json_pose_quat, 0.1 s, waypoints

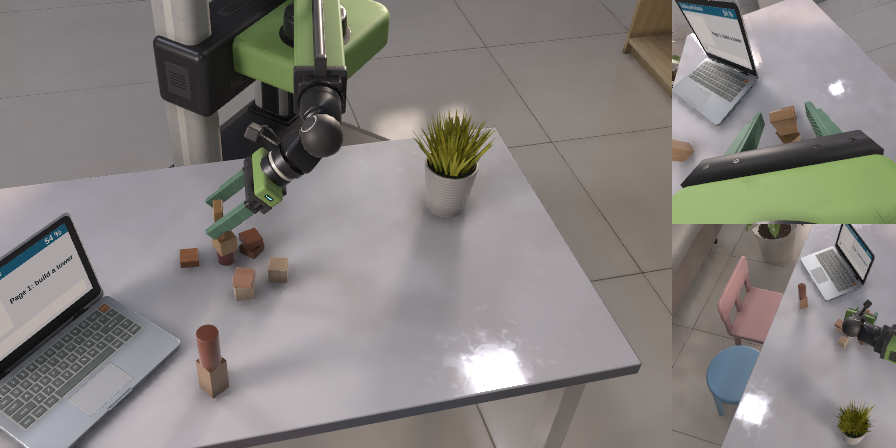R 194 -557 615, -59 -47 -66, -62 78 0, 71. Camera 931 -1381 1622, -37 63 -68, 85 53 3
{"arm": {"position": [0.194, -0.557, 0.615], "rotation": [0.391, 0.299, -0.860, 0.135], "gripper": 0.071}}

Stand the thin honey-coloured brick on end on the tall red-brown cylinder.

{"arm": {"position": [0.194, -0.557, 0.616], "rotation": [0.391, 0.296, -0.861, 0.134], "gripper": 0.031}}
